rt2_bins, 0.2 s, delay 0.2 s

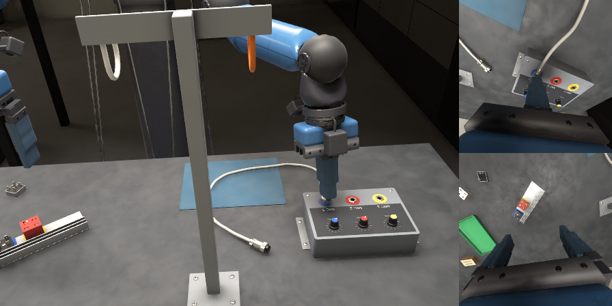R 637 42 218, 0 0 -100, 0 100 0, 94. L 489 525 76, 23 11 -97, -42 91 0, 0. Camera 1062 479 530, -82 -18 -55, -18 98 -5

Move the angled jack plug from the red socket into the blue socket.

0 128 128 128 128 128 128 0 119 124 148 128 128 128 146
